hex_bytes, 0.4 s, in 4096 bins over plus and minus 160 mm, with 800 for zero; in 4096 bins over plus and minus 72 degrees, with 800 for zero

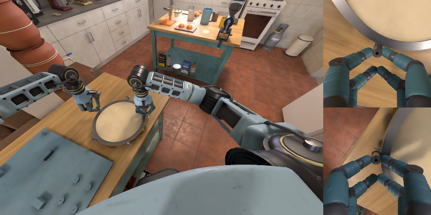R -86 484 326, 0 100 0, -97 0 -23, 12, tips 18 -16 131, 19 12 131, -19 7 129, -19 -7 129. L -372 484 343, 0 100 0, -3 0 -100, 12, tips 18 14 130, 19 -14 130, -19 -7 130, -19 7 130. Base. Head -18 54. Camera 549, 0 82 58, 100 0 0

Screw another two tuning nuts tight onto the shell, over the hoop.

8238767D77F57FB4E8C1D8007B280280087380680089A81E80076081E81A8727DA7FD7FE4D8C3B80185C8048007A88058007578138008A3813800800800800800
